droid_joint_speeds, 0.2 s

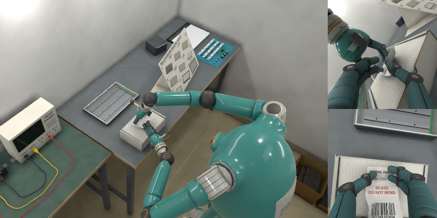R joints 93 5 -52 49 48 -86 128, 611 100 89, 32 2 -95, 31 -95 9, 24, tips 0 -21 145, 12 20 146, -12 20 146. L joints 32 46 -46 123 -37 -43 114, 525 103 117, 93 -36 -6, -25 -52 -81, 16, tips 0 18 147, 12 -15 147, -12 -15 147. Torso joints 454. Base. Camera -120 807 1386, 40 -51 -76, -71 -70 9

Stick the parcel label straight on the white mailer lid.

[0.00, 0.00, 0.00, 0.00, 0.00, 0.00, 0.00, 0.74, 0.000, 0.000, 0.000, 0.000, 0.000, 0.000, 0.000, 0.000, 0.000, 0.00, 0.00, 0.00, 0.00, 0.00, 0.00, 0.00, 0.91, 0.000, -0.007, -0.003, 0.000, 0.000, 0.000, 0.000, 0.000, 0.000, 0.000, 0.000, 0.000, 0.00]
